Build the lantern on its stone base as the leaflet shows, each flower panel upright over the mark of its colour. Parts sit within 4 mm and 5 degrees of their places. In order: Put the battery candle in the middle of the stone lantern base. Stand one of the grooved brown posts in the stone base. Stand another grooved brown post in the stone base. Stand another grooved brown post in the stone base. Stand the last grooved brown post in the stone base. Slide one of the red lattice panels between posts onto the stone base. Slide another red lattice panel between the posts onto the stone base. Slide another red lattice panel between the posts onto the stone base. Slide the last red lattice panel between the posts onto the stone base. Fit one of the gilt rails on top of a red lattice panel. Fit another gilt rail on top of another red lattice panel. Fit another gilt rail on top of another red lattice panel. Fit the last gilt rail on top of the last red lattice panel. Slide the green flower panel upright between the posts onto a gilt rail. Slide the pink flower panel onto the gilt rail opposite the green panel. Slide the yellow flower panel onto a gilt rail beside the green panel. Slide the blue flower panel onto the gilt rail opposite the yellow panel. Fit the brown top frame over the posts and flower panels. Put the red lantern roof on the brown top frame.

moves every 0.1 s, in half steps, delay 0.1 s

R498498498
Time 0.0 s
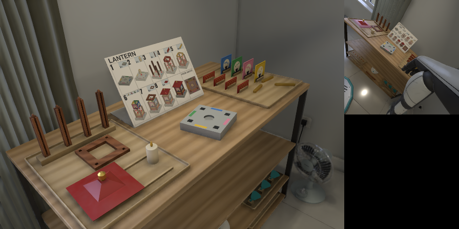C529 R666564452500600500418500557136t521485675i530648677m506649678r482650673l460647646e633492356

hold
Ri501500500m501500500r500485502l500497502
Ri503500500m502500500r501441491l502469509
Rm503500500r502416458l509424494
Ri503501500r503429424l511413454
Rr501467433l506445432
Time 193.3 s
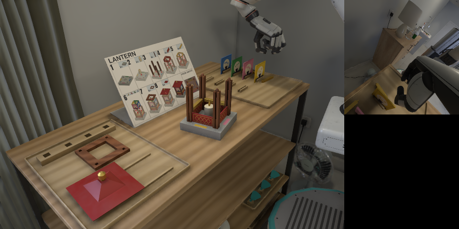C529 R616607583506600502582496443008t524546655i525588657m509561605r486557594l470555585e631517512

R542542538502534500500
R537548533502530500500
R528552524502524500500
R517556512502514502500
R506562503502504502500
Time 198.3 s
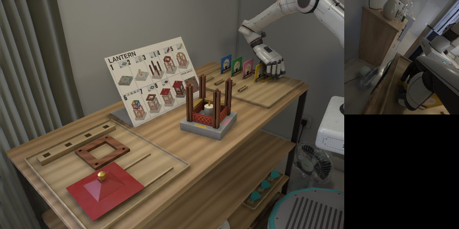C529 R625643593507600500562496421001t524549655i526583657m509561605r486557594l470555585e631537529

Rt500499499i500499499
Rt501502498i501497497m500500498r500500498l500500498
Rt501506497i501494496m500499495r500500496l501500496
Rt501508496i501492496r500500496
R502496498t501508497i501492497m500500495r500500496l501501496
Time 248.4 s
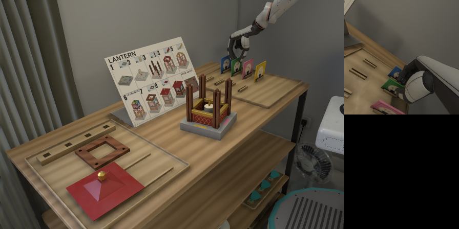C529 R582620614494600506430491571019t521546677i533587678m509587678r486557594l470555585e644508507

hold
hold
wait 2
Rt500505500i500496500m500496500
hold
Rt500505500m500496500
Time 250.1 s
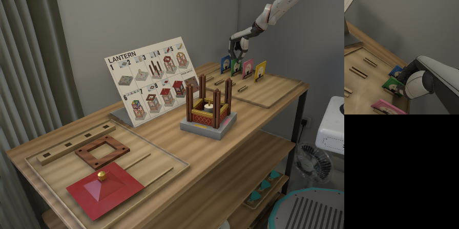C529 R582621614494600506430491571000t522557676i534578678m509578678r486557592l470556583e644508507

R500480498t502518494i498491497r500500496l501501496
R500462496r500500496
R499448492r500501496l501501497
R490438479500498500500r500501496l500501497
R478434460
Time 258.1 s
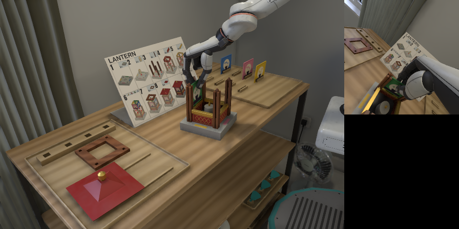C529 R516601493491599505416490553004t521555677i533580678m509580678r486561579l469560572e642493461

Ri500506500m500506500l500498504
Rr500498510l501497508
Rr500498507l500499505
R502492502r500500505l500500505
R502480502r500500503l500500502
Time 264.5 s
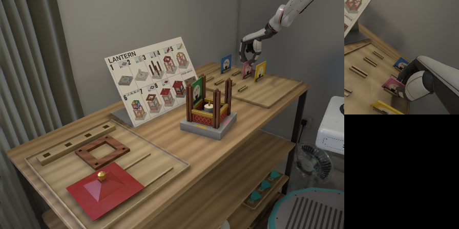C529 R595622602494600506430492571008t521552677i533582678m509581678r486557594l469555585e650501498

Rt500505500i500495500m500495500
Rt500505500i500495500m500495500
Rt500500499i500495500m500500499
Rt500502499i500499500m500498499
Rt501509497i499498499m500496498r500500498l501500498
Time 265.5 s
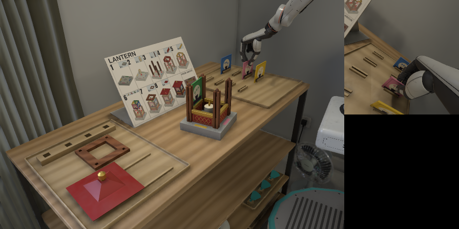C529 R595620602494600506430492571000t521557676i533577678m509577678r486557588l470557579e650501497

R497456492t502518494r499501496l500501497
R492452481r499501496l500500497
R484450461500498500500r500501496l500501497
R476452440500496500500
R469452427500496500500r500501497l500501497
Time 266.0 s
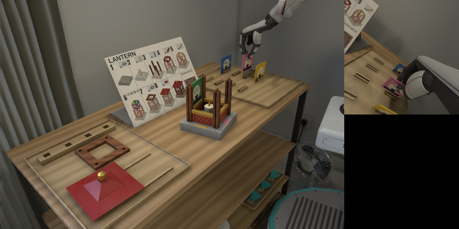C529 R591608595494600506429491570000t521557676i534577678m509577678r486558582l470558575e652496486

R464450417500496500500
R464454413498496500500r499502498l500501498
R462456411498494500500
R462460411498494498500
R461460409498494500500r500502499
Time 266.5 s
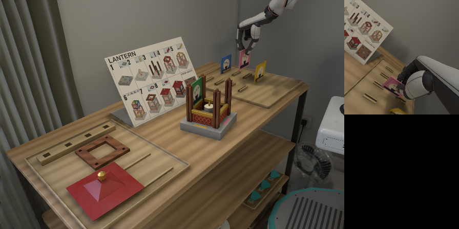C529 R581596571494600507427491567000t521557676i534577678m509577678r486559580l469560572e657491466

R461462409498494500500
R461462409498494500500
R459464407496494500500
R459466407496494500500
R459466405498494500500
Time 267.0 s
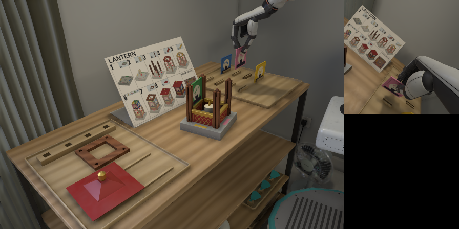C529 R570586547493600506423491564000t521557676i534577678m509577678r486561579l469560572e667491452

R459468407498494500500
R459470407
R459470405496494500500
R459470405498494500500
R459472405498494500500
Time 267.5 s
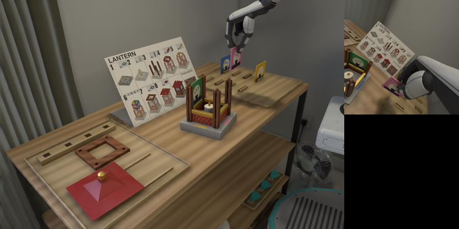C529 R559578522493600506421491560000t521557676i534577678m509577678r486561579l469560572e677493448

R459474405496494500500
R459476405496494500500
R457480408498494500500
R459482407498494500500
R459486407496494500500
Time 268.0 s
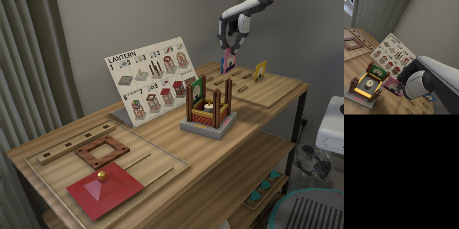C529 R547571496493600506418490557000t521557676i534577678m509577678r486561579l469560572e680493453

R464492417496494500500
R469500431498494500500
R479508448
R487514467
R493512485496498502500
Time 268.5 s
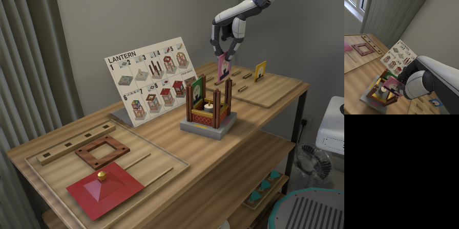C529 R539572479493600506417491555000t521557676i534577678m509577678r486561579l469560572e676492457

hold
R502502500
hold
hold
hold
hold
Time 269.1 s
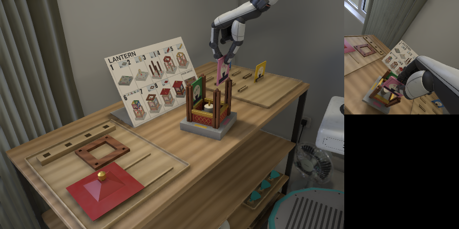C529 R539573478492600504416491554000t521557676i534577678m509577678r486561579l469560572e676492457

R502498502
R502500504
R502500504
hold
R502498502
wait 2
R502500502502498498500
R500502502
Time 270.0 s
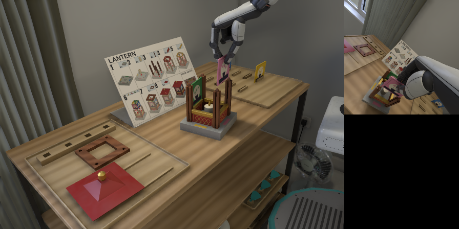C529 R539573479492600505416491554000t521557676i534577678m509577678r486561579l469560572e676492457

R500504502502498498500
R500504502
R502506502500500498500
R502508502500500498500
R502508502
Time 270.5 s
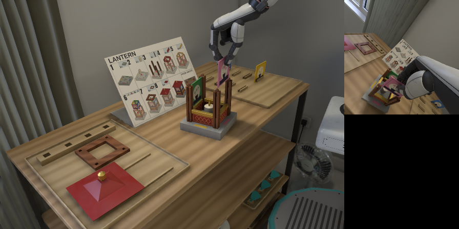C529 R539575479494600505415492553000t521557676i534577678m509577678r486561579l469560572e675492457

R502508502
R502510502
R502510502
R500508502
R500506502
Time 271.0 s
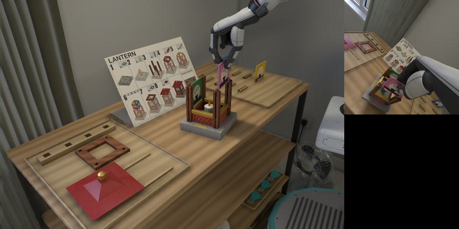C529 R539578479494600506415492553000t521557676i534577678m509577678r486561579l469560572e674492457

R502504500
hold
hold
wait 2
R502518502
R502540502500498498500
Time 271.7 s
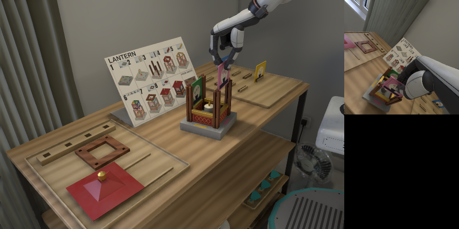C529 R539579479494600506415492553000t521557676i534577678m509577678r486561579l469560572e673491457

R500558502
R500564502
R502566502
R502560502
R502546500
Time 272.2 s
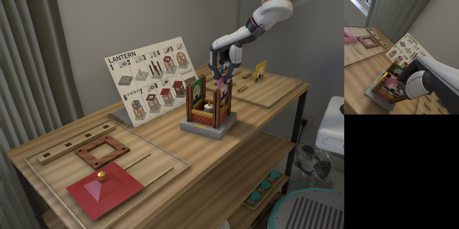C529 R539594479496600505415493552000t521557676i534577678m509577678r486561579l469560572e667491457

R504530500
R504514500
hold
hold
hold
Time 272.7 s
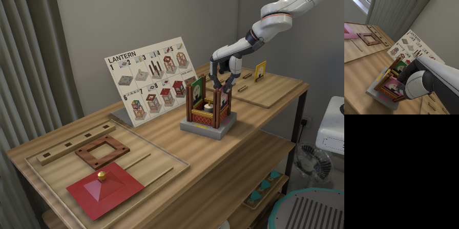C529 R539601479495600506415493552000t522556677i534577678m509577678r486561579l469560572e664491457

hold
Rt501509498i499496499m500495498
Rt499500500i500499500m500499500
Rt500499500i500501500m500501500
Rt500499500i500502500m500502500
Rt500499499m500503499
Rt500498500i500503500m500503500
Rt500491500i500508500m500509500r500498505l501498505
Rm500507500l500498504
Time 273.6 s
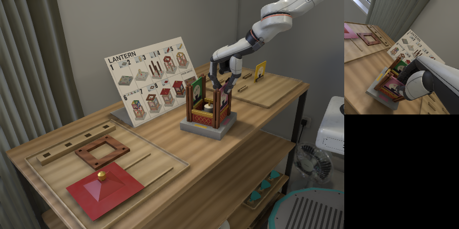C529 R539602479495600505415493552006t521553677i534580678m509581678r486561579l469560572e664491457

Ri500505500r500498510l501497508
Rr500498507l500499505
Rr500500505l500500505
Rr500500503l500500502
R500492502r500500503l500500502
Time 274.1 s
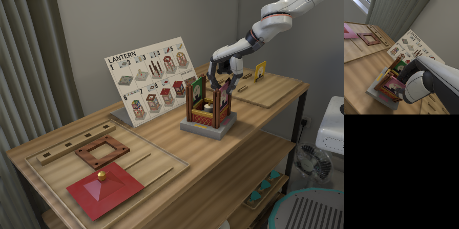C529 R539601479495600505415493552020t521546677i534587678m509587678r486558590l469557581e664491457

R500482502l501500502
R502466502r500499502l501500502
R504452504
R509448515500502500500l500499501
R519454532l500499501
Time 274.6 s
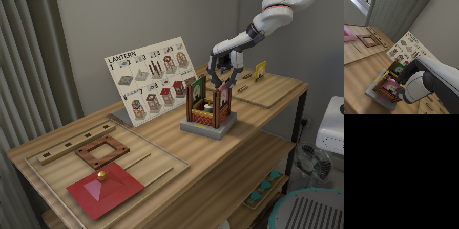C529 R539593480495600506415493552020t521546677i534587678m509587678r486557593l470556584e669491457

R533466553500502502500
R545478572500504502500
R552490584500506502500
R554498589502506500500
R556504589502506500500
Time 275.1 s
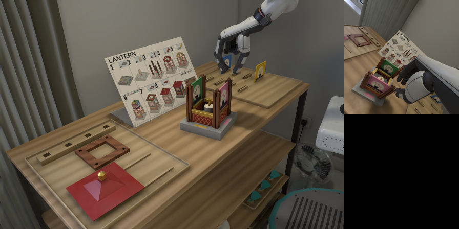C529 R550587497493600505417491555020t521546677i534587678m509587678r486557593l470555585e679493452

R557508591502508502500
R557512591502508502500
R557516593502506500500
R557518591502506500500
R556520589504506500500
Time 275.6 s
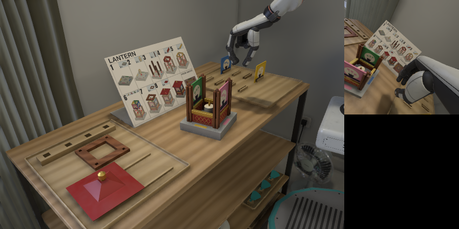C529 R565590522492600506420490559020t521546677i534587678m509587678r486557593l470555585e677493446

R559522591504508500500
R559522593502508502500
R557524591502506502500
R557526591504506500500
R559528591504506500500
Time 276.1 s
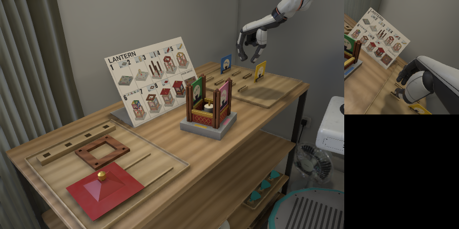C529 R581596546491599507424489564020t521546677i534587678m509587678r486557593l470555585e667491449

R556528589502506500500
R554528587502506500500
R554528587504506500500
R554528583504506500500
R552528582502508500500
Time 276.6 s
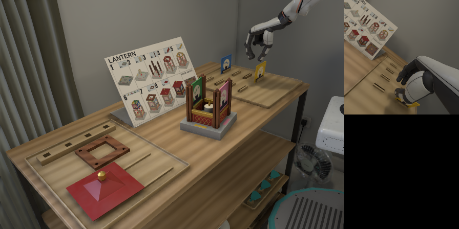C529 R596603570490599508427487567020t521546677i534587678m509587678r486557593l470555585e659491465

R545526574502506500500
R538522563502504500500
R528516546502504500500
R521510532
R514506519
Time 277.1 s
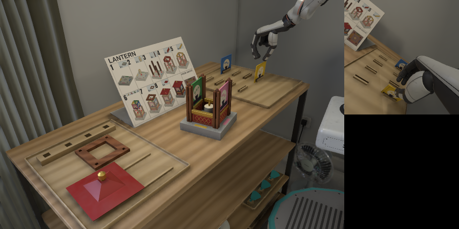C529 R607609587490599509430487570020t521546677i534587678m509587678r486557593l470555585e658493479

R505502508
R500500500502502500500
hold
hold
hold
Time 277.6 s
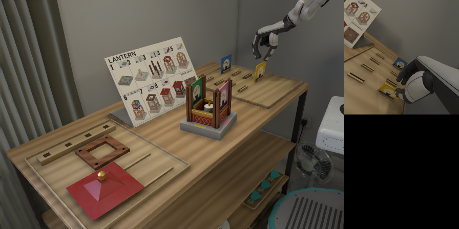C529 R608610589490599510431486571020t521546677i534587678m509587678r486557593l470555585e658493479

hold
hold
R498498496
hold
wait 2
R500514498
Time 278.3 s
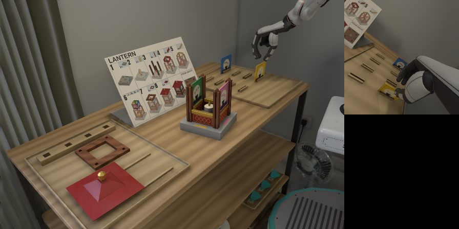C529 R608610589490599510431486571020t521546677i534587678m509587678r486557593l470555585e658493479

R498530496
R500542496500498500500
R500540498
R502536498
R502524500
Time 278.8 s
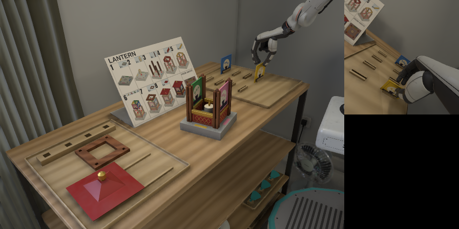C529 R607619589490599509430486570020t521546677i534587678m509587678r486557593l470555585e656495485

R502512500
hold
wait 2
R500498498
hold
hold
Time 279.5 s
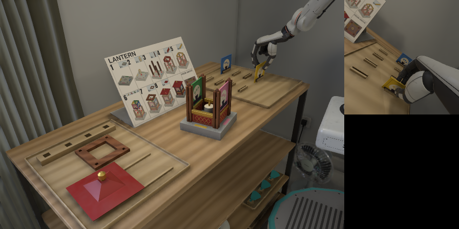C529 R607622589490599510430486570020t521546677i534587678m509587678r486557593l470555585e656496486

Rt500503500i500498500m500497500
Rt500506500i500496500m500495500
Ri500496500m500495500
Rt500505500i500495500m500495500
Rt500505500i500495500m500495500
Rt500505500i500495500m500495500
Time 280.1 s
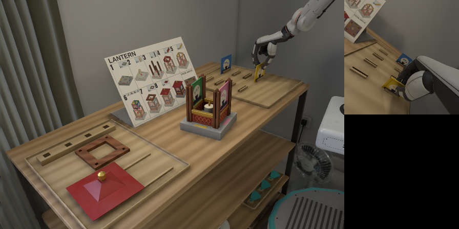C529 R607621589490599510430486570006t522553677i534581678m509580678r486557593l470555585e656496486

Rt500505500i500495500m500495500
Rt500500499i500495500m500499500
Rt500504499i500499500m499498499
Rt501512496i499497498m499495497r499501498l501500498
Rt502519494i498494497m499492496r500500496l501501496
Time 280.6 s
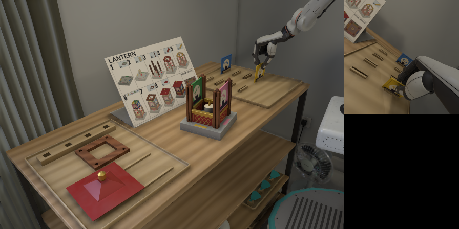C529 R607621589490599510430486570001t521554677i534577678m509577678r486557593l470555585e656496486

Rt502520493i498492497m500491496r500500496
R500496498r500500496l501501496
R500484498r500500496l501501497
R500470498i498492497r500500496l501501497
R500452498r500501496l500501497
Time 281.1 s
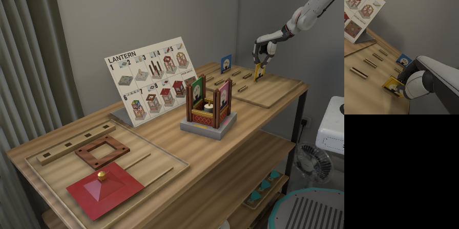C529 R607619589490599510430486570000t522557676i534577678m510577678r486557587l470557579e656495485

R495442492500498500500
R482434476500490500500r499501496l500501497
R468434457498480500500
R456436440498472498500r499501497l500501497
R449442428498468498500
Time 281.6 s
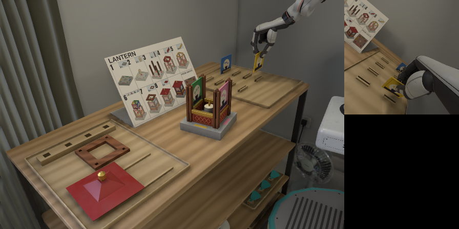C529 R602603582489599509423486563000t522557676i534577678m510577678r486558582l469559574e658492474

R443448423498464500500r500502498l500501498
R438452419498462500500
R438456417496462498500
R438460417496462498500r500502499
R436460414496460500500
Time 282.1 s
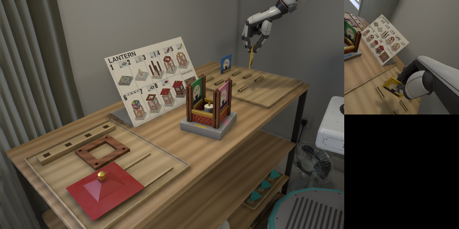C529 R586590561489599505407488534000t522557676i534577678m510577678r486560580l469560572e660491463

R436464414496460500500
R436466414496460500500
R434468416498460500500
R436470416498460500500
R436472414496460500500
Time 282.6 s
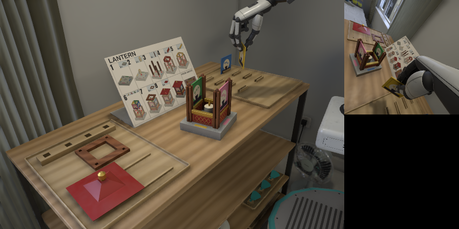C529 R568581538490600502401490498000t522557676i534577678m510577678r486561579l469560572e661491459

R436474414496462500500
R436476414496462500500
R434476412498460502500
R434478414498460502500
R434480414496460500500
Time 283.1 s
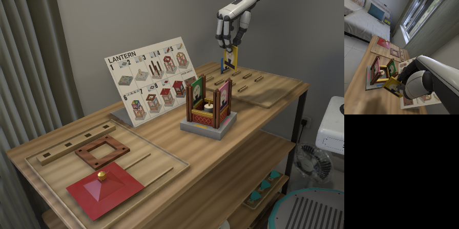C529 R549574512492600498409492459000t522557676i534577678m510577678r486561579l469560572e656491463

R436482414496460500500
R436484414498462502500
R436488414498462502500
R438492415498462500500
R440496419498464500500
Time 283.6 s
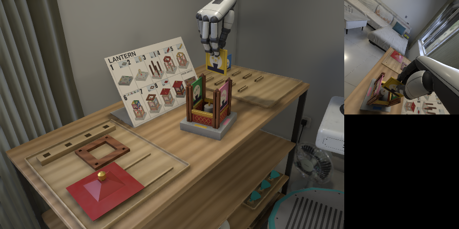C529 R533570491495600496427493432000t522557676i534577678m510577678r486561579l469560572e646493467

R447500431498468502500
R458506442498474502500
R472514460498482502500
R484518475498488502500
R493510491
